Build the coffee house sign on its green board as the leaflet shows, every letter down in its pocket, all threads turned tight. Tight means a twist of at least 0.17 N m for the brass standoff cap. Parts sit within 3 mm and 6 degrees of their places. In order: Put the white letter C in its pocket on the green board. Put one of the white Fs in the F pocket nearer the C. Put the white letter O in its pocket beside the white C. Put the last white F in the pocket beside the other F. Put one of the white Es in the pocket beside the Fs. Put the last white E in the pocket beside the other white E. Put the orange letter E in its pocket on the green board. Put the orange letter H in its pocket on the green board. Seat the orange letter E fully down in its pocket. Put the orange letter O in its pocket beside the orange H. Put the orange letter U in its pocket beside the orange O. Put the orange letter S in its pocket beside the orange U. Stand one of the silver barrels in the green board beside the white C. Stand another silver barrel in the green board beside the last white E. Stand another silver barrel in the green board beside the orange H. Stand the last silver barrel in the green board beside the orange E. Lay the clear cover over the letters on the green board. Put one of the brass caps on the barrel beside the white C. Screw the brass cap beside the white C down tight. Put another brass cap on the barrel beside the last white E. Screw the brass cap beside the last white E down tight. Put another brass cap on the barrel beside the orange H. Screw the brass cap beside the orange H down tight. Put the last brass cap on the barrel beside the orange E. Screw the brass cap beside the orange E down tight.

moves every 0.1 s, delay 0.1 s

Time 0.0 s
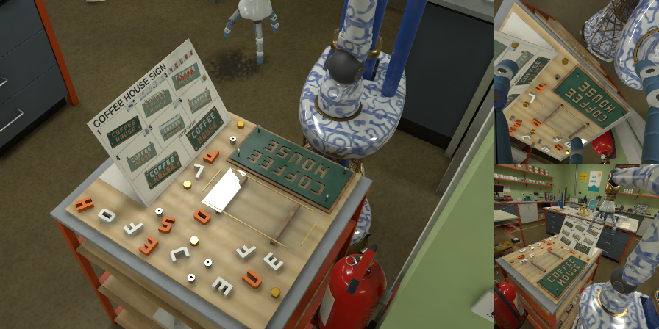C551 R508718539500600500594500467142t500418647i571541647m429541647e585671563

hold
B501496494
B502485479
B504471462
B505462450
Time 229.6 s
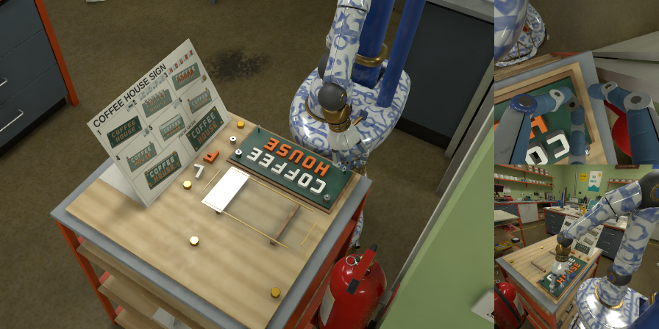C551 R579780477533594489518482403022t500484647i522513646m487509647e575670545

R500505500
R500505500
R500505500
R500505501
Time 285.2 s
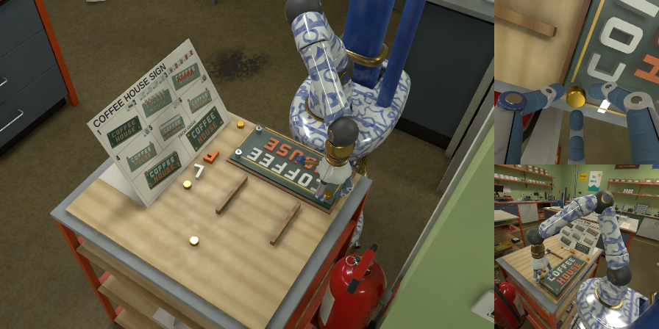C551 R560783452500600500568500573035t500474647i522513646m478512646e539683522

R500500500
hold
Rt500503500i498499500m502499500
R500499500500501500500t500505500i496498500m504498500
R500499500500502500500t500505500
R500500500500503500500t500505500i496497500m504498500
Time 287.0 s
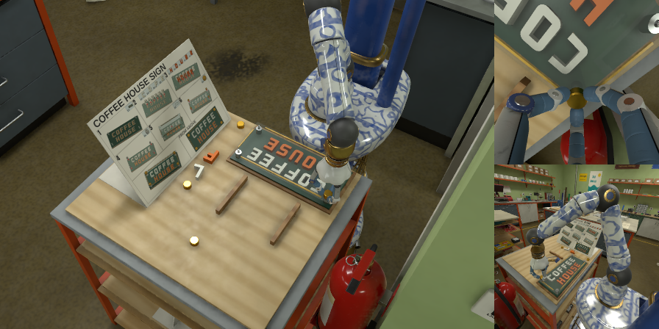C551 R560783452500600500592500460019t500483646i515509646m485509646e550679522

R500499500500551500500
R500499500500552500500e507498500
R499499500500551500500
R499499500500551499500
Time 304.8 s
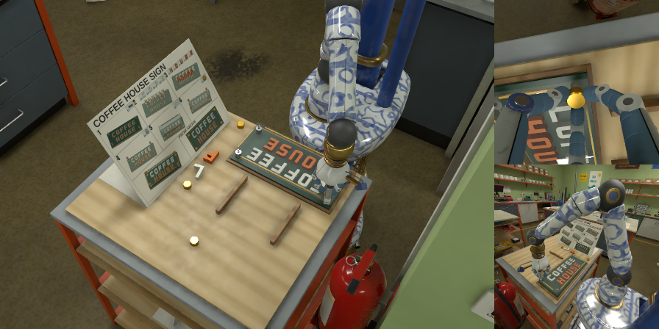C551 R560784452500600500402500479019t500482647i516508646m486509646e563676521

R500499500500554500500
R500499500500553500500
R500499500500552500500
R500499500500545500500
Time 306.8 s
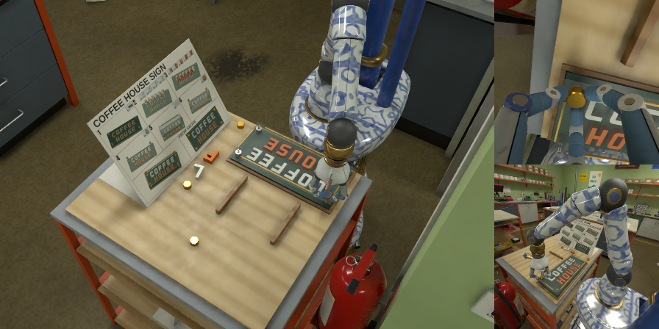C551 R560783452500600500427500568024t500479647i517510647m483510647e566676521

R500500501500447500500t500498500i504502500
R500500500500447500500m498501500e491501501
R500500500500446500500
R500499500500446500500
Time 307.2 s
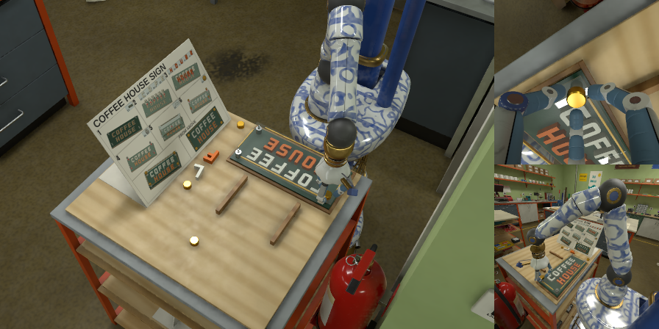C551 R560783452501600500400501494032t500476646i520512646m479512646e563676521

R500500500499447500500
R500500500499447500500
R500500500500447500500
R500500500500447500500
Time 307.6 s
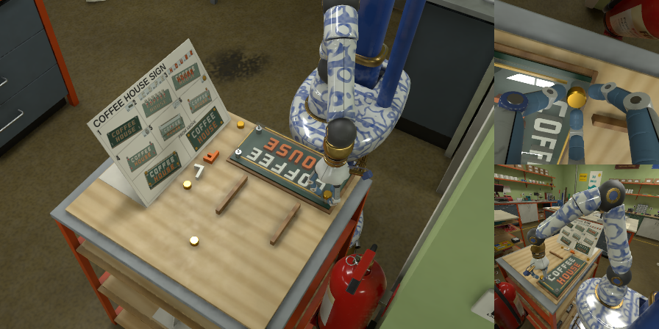C551 R560783452501600499436500424032t500476646i521512646m479512647e560676522

R500500500500446500500
R500500501500446500500
R500500500500446500500e488502500
R500500500500446500500
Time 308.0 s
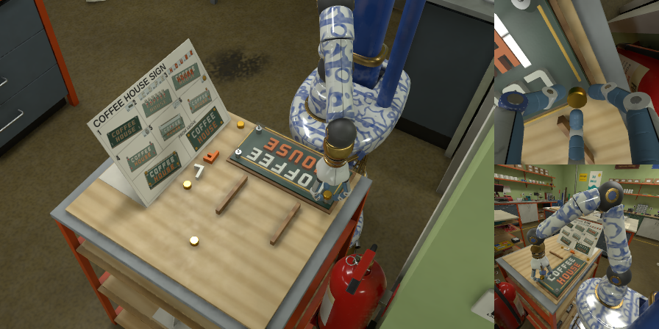C551 R560783452501600500511500401032t500476646i521512646m479512647e557677522

R500500500500447500500
R500499500500447500500
R500499500499447500500
R500500500499446500500
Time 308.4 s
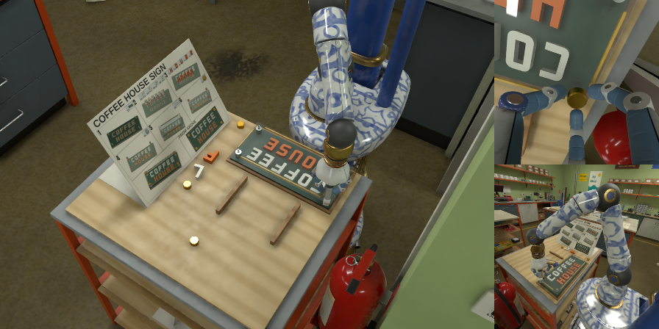C551 R560783452501600500580500440032t500476646i521512646m479512647e552678522

R500500500500446501500e484505500
R500500500500447501500
R500500500500449500500
R501500500500456500500
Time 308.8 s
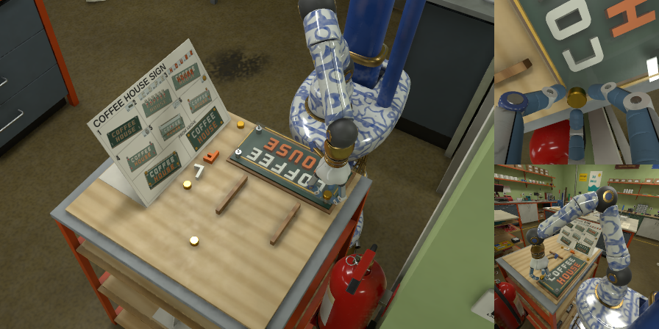C551 R560783452500600500599500516032t500476646i521512646m479512647e546680522

R500500500500465500500
R500500501500480500500
hold
hold
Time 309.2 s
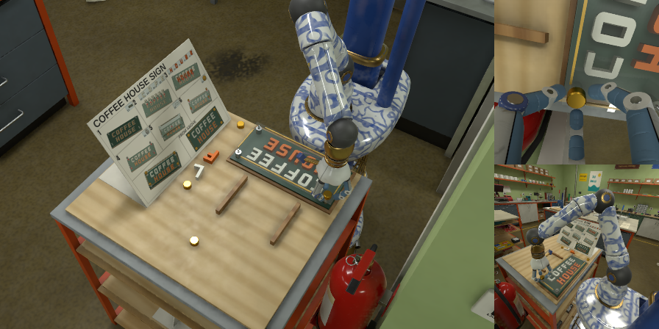C551 R560783452500600500578500563032t500476646i521512646m479512647e541682522

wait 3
R500500500
hold
hold
R500501500500501500500t500504500i497498500m504498500
R500501499500502500500
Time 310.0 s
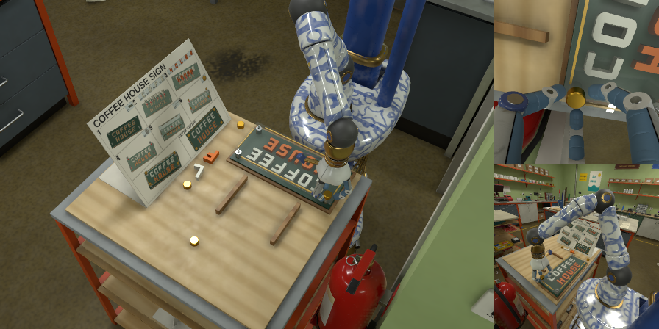C551 R560783452500600500578500563032t500477646i521512646m479512647e541682522

R500501499500503500500t500504500i497498500m504498500
R500500500500505500500t500504500i497498500m504498500
R500499500500512500500t500504500i497498500m504498500
R500500500500523500500t500499500i496498500m501500500
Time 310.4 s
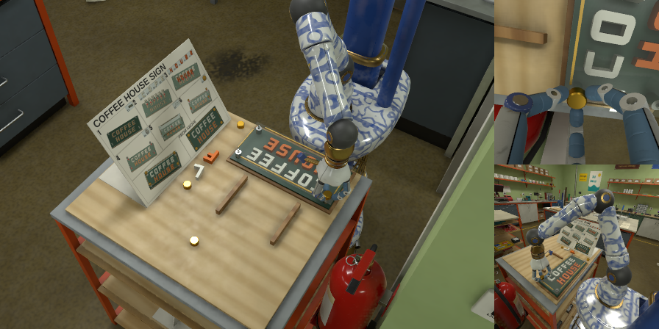C551 R560784452500600500582500557023t500481647i517510646m483510647e542682521

R500500500500536500500t500503498i496497498m505496497
R500500500500546500500t500513494i485492492m516490491
R500500500500550500500t500521489i475487484m525484483
R500499500500552500500t500523488i472486481m527482480
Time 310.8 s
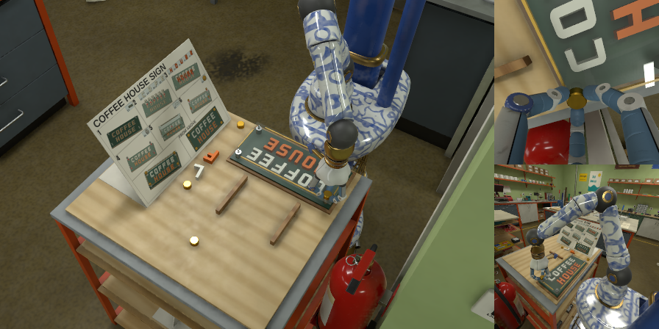C551 R560784452500600500600500503020t500482646i516508646m486510646e547680521

R500499500500552500500i473487482
R500499500500552500500i473488482
R500499500500552501500
R500499500500551501500
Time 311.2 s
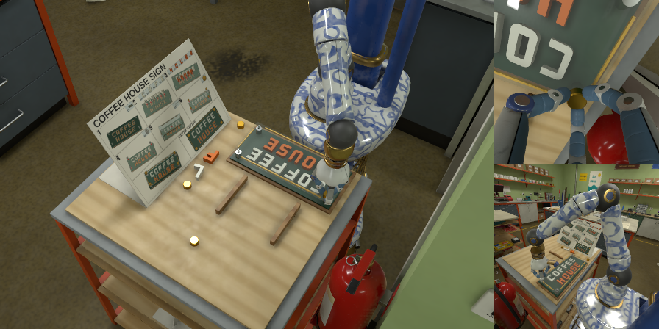C551 R560784452500600500573500431018t500483646i516507646m486510646e553678521

R500499500500551500500
R500499500499552500500
R500499499500552500500
R500499499500552500500i472489482m526481480
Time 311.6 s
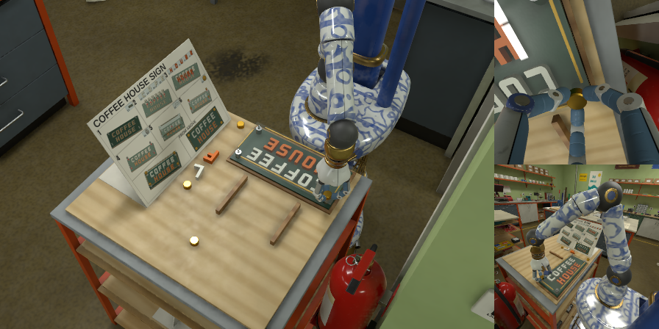C551 R560784452499600500503500400018t500483646i516508646m486510646e557677521

R499499500500552500500
R499499500500550500500
R499499500500541500500
R499499500500531501500
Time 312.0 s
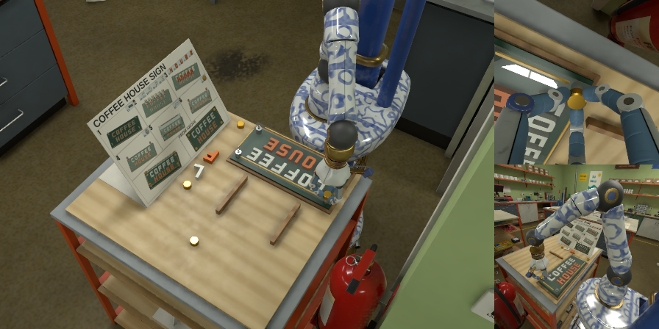C551 R560784452500600501434501425018t500483646i515508645m485509646e561677520

R499499500500527501500e500500501
R499499500499526500500
R499499500499526500500
R500499500500526500500
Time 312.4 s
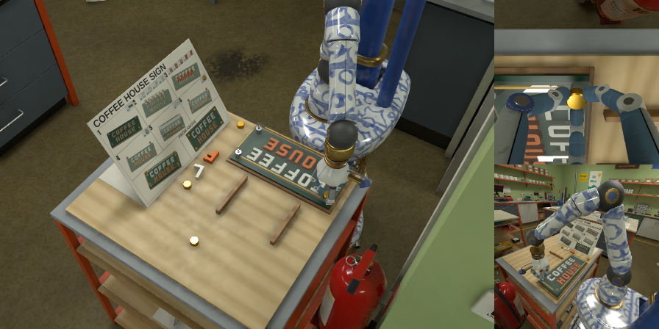C551 R560784452500600500409500459018t500483646i515508645m485509646e562677520

R499499500500526500500
R499499500500526500500
R500499500500526500500i473489482m525481480
R499499500500526500500
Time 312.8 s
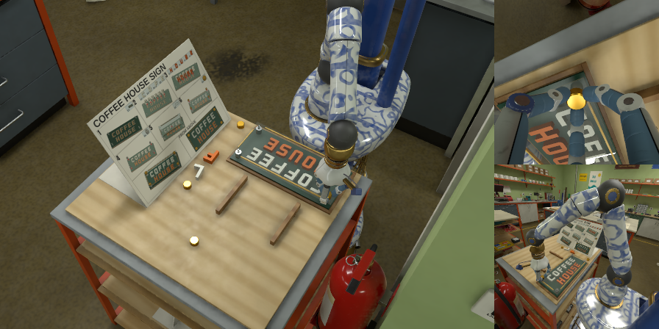C551 R560784452500600501400500497018t500483646i515508645m486509646e563677520

R499499500500526500500
R499499500500526500500
R500499500500519501500
R500499500500512501500i472490482m524479480
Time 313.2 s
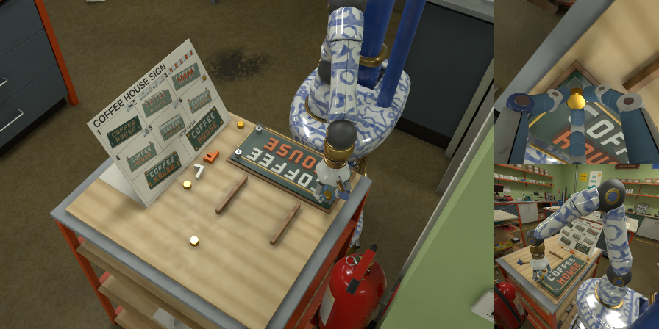C551 R560784452500600501406500534018t500483646i515508645m486510646e564676520

R499499499500510500500
R499499499500509500500
R500500500500497500500
Rt500522487m523477480
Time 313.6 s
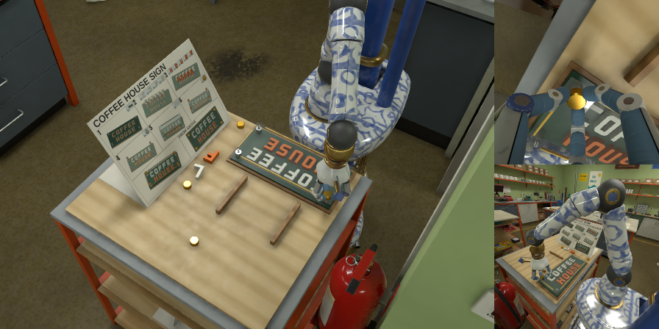C551 R560784452500600501411500545018t500483646i515508645m486510646e565676520

hold
hold
hold
R500499500500504500500
R500499500500508500500
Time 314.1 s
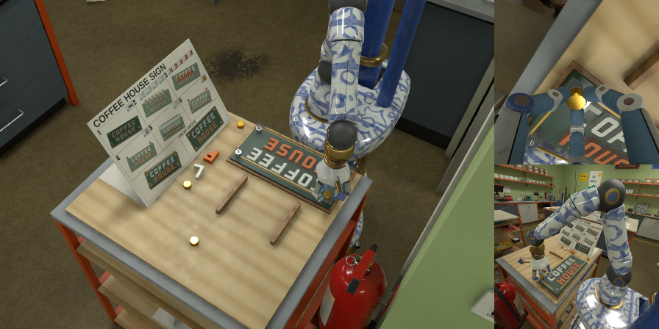C551 R560784452500600501409500541018t500483646i515508645m486509646e565676520

R500500500500510500500
R500500500500509500500
R500499500500506500500
hold
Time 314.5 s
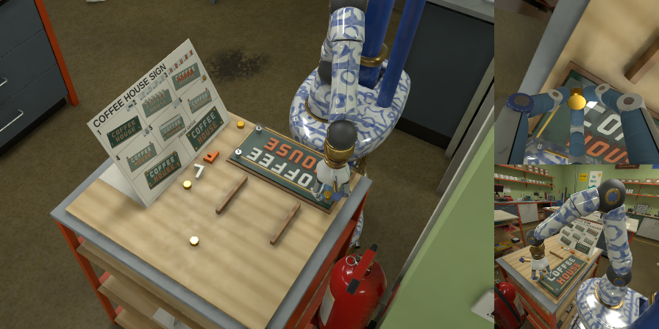C551 R560784452500600501414500551018t500483646i516508645m486509646e565676520

R500500500500500500500t500522488i471491482m523477480
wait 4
Rt500518491i477491487m521482485
Rt500507497i490497496m508492496
Rt500499500i500501500m499500500
Rt500499500i500501500m499500500
Rt500498500i501501500m498500500
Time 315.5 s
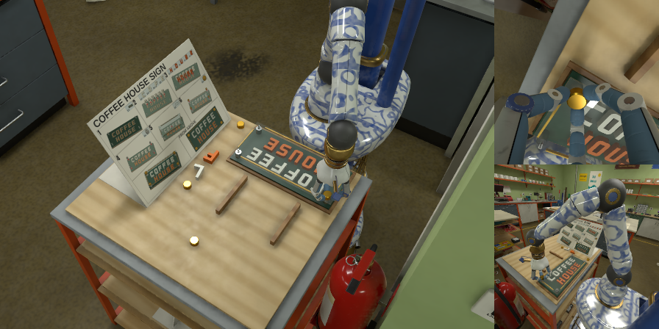C551 R560784452500600501414500552022t500481646i517508646m485510647e565676520

Rm498500499
Rt500495500i504503500m495502500
Rt500493500i505504500m492504500
Ri505505500m494503500
hold
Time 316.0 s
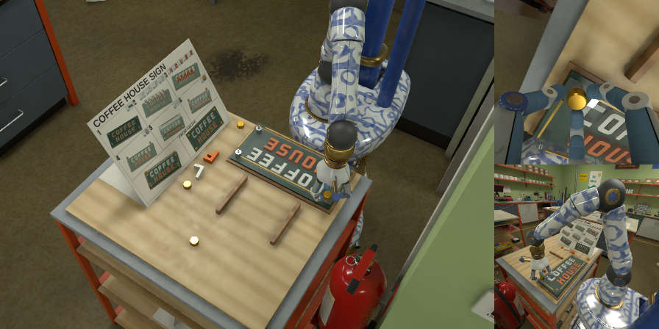C551 R560784452500600501415500552033t500475646i521511646m479513646e565676520

Ri501501500
R500499500
R500497500
R498489501500498500500
R493482501500496500500
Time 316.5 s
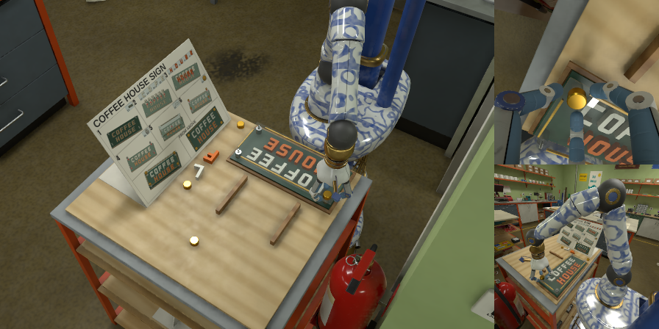C551 R560784452500600501415500552038t500473646i523513646m476514646e565676520

R477483503500487500500
R459489506500476500500
R447495508500469500500
R442498509500466500500
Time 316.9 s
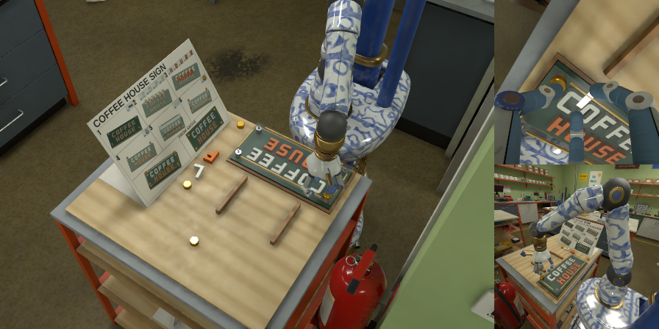C551 R551777454500600500406500533038t500473646i523513646m476514646e563675524

R440499510500464500500
R439500510500464500500
R439500509500464501500
R439500509500464501500
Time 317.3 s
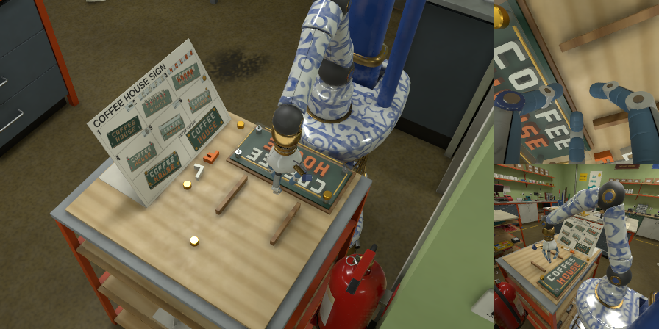C551 R524777458501600500402501481038t500473646i523513646m476514646e554677523

R439500510500464501500
R440500509499464501500
R440500509499463500500
R440500509500464500500
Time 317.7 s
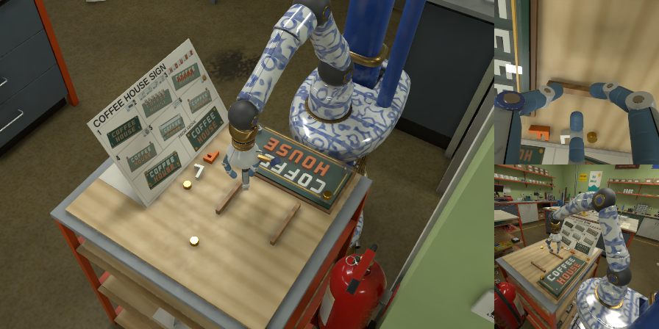C551 R498777461501600500426501433038t500473646i523513646m476514646e542682522

R439500509500464501500
R440501509499465501500
R448508508499469501500
R459517506499475501500e470525501
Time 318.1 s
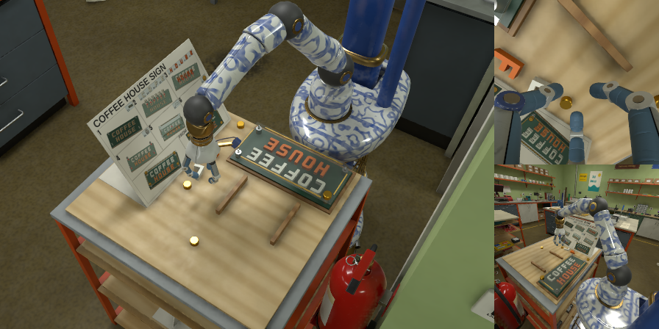C551 R471777465501600500471501404038t500473646i523513646m476514646e525692521

R477521502500486502500e481518501
R492520501500495502500e491509499
R500513499
hold
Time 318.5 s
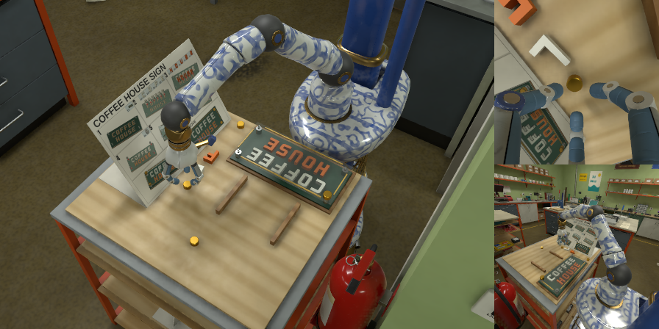C551 R459785467500600500495500400038t500473646i523513646m476514646e516700521

hold
R500499500500500500500
hold
R500501500
R501507502
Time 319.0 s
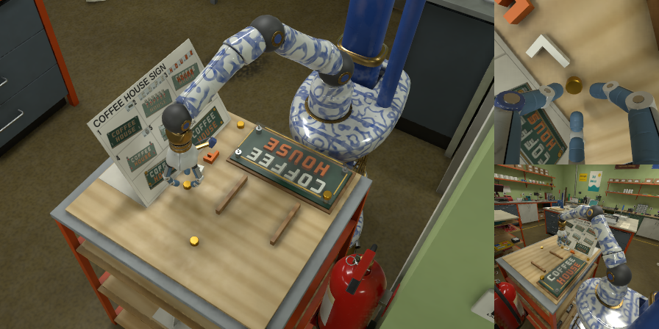C551 R459786467500600500495500400038t500473646i523513646m476514646e516700521

R501515504500499500500
R500517504
R500514502
R501507500
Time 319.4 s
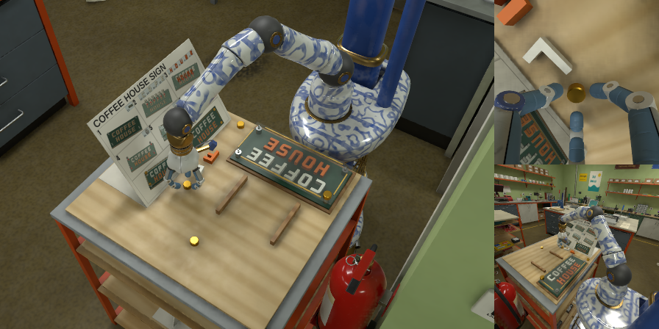C551 R459791468500600500496500400038t500473646i523513646m476514646e515701521

hold
R500500500
hold
Rt500501500i499500500m501499500
Rt500504500i497498500m503498500
hold
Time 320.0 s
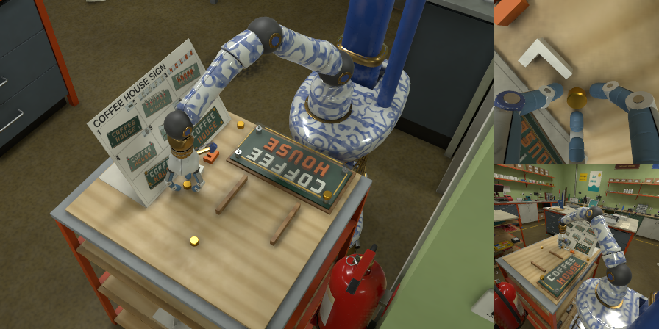C551 R459793468500600500496500400038t500473646i523513646m476514646e515701521

Rt500504500i497498500m503498500
Rt500504500i497498500m503498500
Rt500504500i497498500m503498500
Rt500504500i497498500m504498500
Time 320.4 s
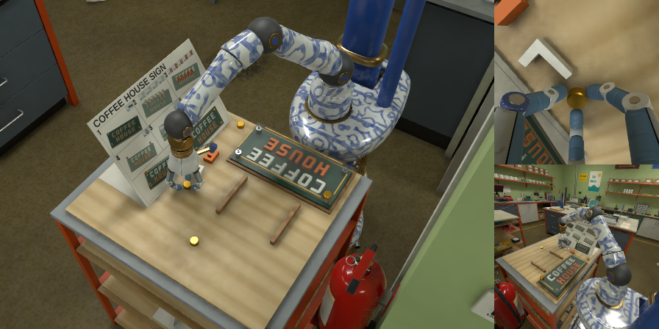C551 R459793468500600500496500400029t500478646i520511646m480511646e515701521

Rt500504500i497498500
Rt500499500i496498500m504498500
Rt500499500i501501500m501499500
Rt500505498i495497498m505497498
Rt500511496i489494494m511494494
Rm511494494
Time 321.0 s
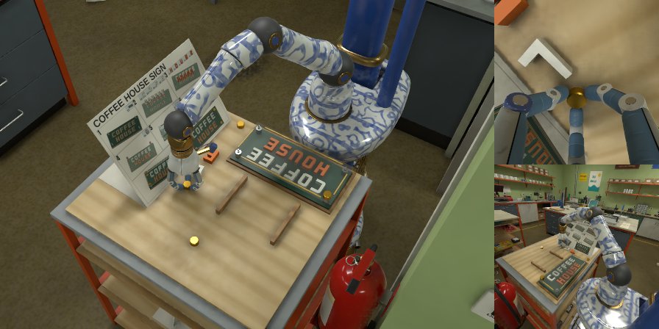C551 R459793468500600500496500400023t500481646i517510646m483509647e515701521

hold
Ri489494495
hold
hold
R501491500
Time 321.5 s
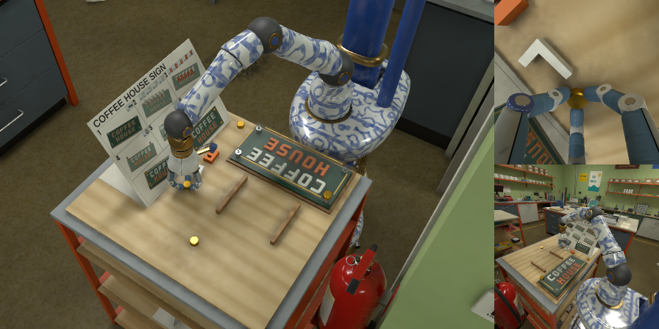C551 R459793468500600500496500400020t500483646i516509646m484509646e515701521

R503482502500497500500
R511479508500489500500
R521481514500479500500
R530485519500471500500i489493494m511493494
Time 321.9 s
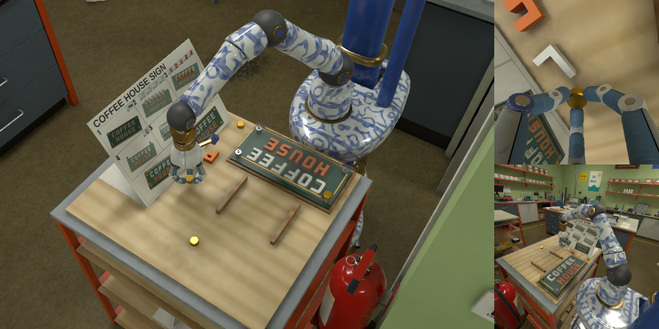C551 R463787470500600500507500400020t500483646i516510646m484509646e517698523

R534490522500467499500t500510495i487492493m512493493
R535492524501465499500t500511494i486492492m514492492
R536492524501464499500t500512494i485491492
R537492524501464499500
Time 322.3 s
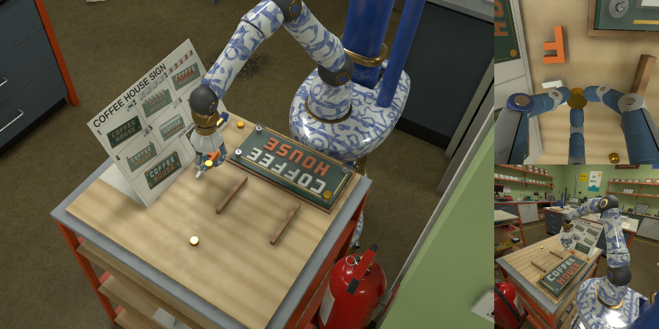C551 R477782480499600500555500416020t500483646i516509646m485509645e527686533

R535493523500465499500
R532494521500468499500
R528496519501472499500
R521500514501479499500
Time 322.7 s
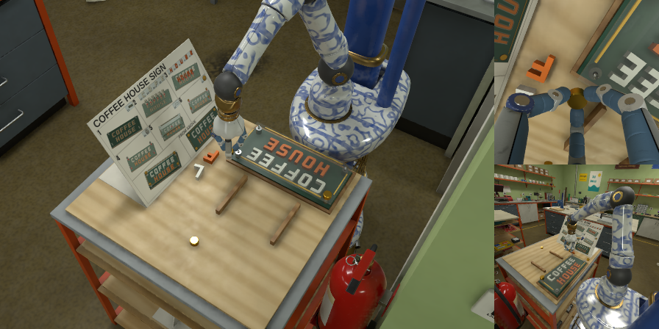C551 R492779490499600500588500453019t500483646i516509646m485509645e539678542

R514503509501486499500
R506503504t500510496i487493493m511493494
R502501501500498500500t500508497i489494495m509494496
hold
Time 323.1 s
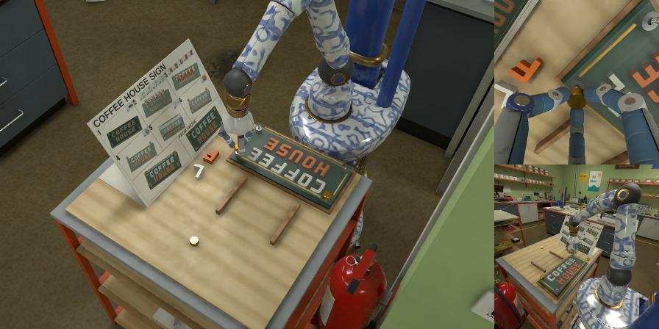C551 R497780493500600501595500469020t500483646i516509646m485509646e544675544

hold
Ri490494495m510494495
R500500502
R500500503
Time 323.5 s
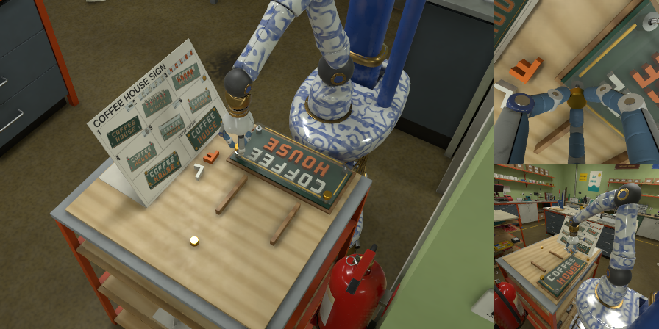C551 R497780493500600500595500470020t500483646i516510646m484509646e545675544

hold
hold
R501501500
R501503500
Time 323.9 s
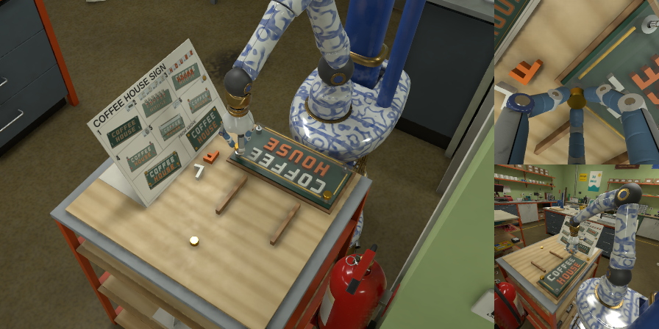C551 R497780494500600500595500469020t500483646i516510646m484509646e545675544

R500504500
R499504500
R500504500
R500504500
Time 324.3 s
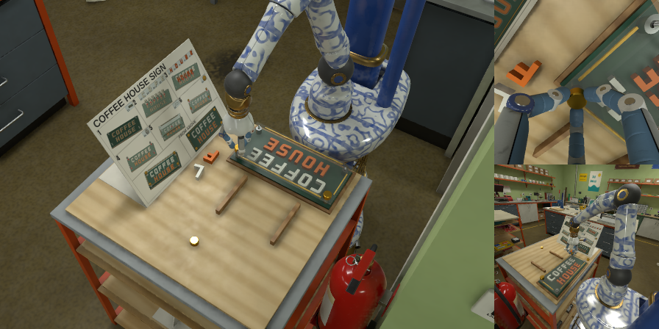C551 R497782494500600500595500469020t500483646i516510646m484509646e544675544

R500503500
hold
Rt500509496i489494495m511494495
Rt500511495i488493494m512494494
R501500500500502499500t500513494i485491492m515492492
